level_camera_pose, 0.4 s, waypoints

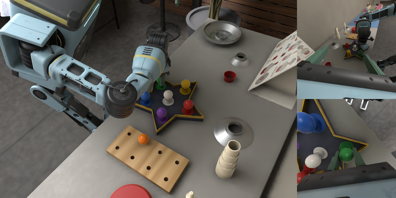R -2 776 773, 0 100 0, -31 0 95, 38. L 142 510 984, -11 35 -93, -92 32 23, 110. Base. Camera 838, -6 76 65, 100 8 0
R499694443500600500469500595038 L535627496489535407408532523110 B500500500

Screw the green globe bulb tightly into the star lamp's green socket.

R499694443500600500553500585032
